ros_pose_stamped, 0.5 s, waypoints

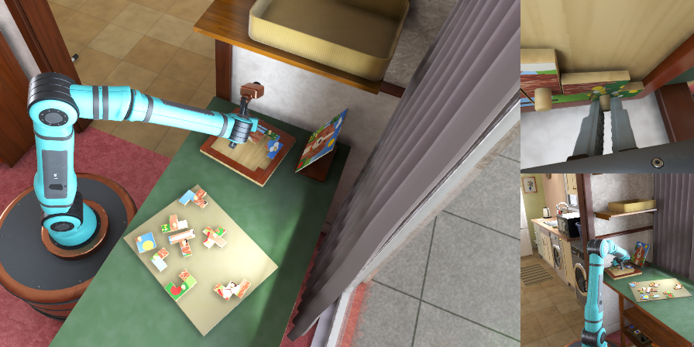R 688 409 45, 3 77 -64, -100 4 0, 10. Camera 783 -594 1239, 0 54 -84, 99 13 8
pose: {position: {x: 0.6883, y: 0.4092, z: 0.0452}, orientation: {x: -0.628, y: 0.652, z: 0.295, w: 0.305}}
gripper: {position: 0.0096}

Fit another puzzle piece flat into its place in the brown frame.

pose: {position: {x: 0.6887, y: 0.4090, z: 0.0426}, orientation: {x: -0.628, y: 0.652, z: 0.295, w: 0.305}}
gripper: {position: 0.0216}
